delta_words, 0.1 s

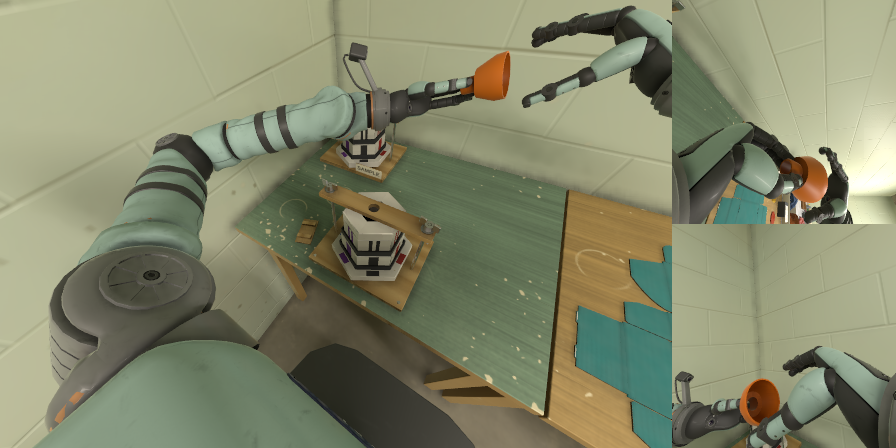R 243 121 325, -76 42 50, 30 -45 84, 81, tips 13 -8 104, 17 86 105, 4 87 105. L 182 154 367, 76 -42 -50, -65 -46 -61, 15, tips 13 -25 105, 17 -52 105, 3 -52 105. Base. Head 34 46. Camera 567, -6 79 61, 100 8 0

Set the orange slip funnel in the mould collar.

R left 4 down 2 away 2 tipaway 0 close 1t500502501i500500500m500500500 L right 0 close 14t501488496i500508498m500504499 B500500500 E500500
